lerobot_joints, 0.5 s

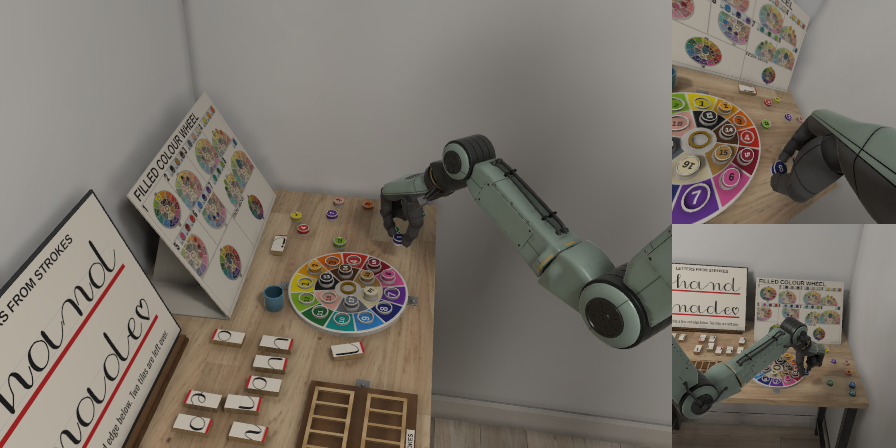R joints 48 14 93 4 -70 -6, 501 -422 80, 0 -1 -100, 74 -67 1, 9, tips 19 35 148, 21 75 150, 8 53 77, -14 50 69. Torso joints 713. Base. Camera 475 568 815, 13 -80 -59, -99 -17 2
{"j1.pos": 48.0, "j2.pos": 14.2, "j3.pos": 93.4, "j4.pos": 3.6, "j5.pos": -70.2, "j6.pos": -6.2, "grip.pos": 8, "thumb_x.pos": 19.3, "thumb_y.pos": 35.4, "thumb_z.pos": 148.5, "index_x.pos": 21.0, "index_y.pos": 74.8, "index_z.pos": 150.3, "middle_x.pos": 8.1, "middle_y.pos": 52.8, "middle_z.pos": 76.9, "ring_x.pos": -13.6, "ring_y.pos": 49.8, "ring_z.pos": 68.8, "t1.pos": 712.5, "forward.pos": 0.0, "left.pos": 0.0, "turn_left.pos": 0.0}

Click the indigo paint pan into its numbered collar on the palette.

{"j1.pos": 41.5, "j2.pos": 5.4, "j3.pos": 103.7, "j4.pos": 16.3, "j5.pos": -75.8, "j6.pos": -26.5, "grip.pos": 0, "thumb_x.pos": 20.3, "thumb_y.pos": 48.3, "thumb_z.pos": 145.2, "index_x.pos": 22.9, "index_y.pos": 61.9, "index_z.pos": 146.3, "middle_x.pos": 8.1, "middle_y.pos": 53.2, "middle_z.pos": 76.4, "ring_x.pos": -13.6, "ring_y.pos": 52.0, "ring_z.pos": 67.6, "t1.pos": 712.5, "forward.pos": 0.1, "left.pos": 0.0, "turn_left.pos": 0.0}
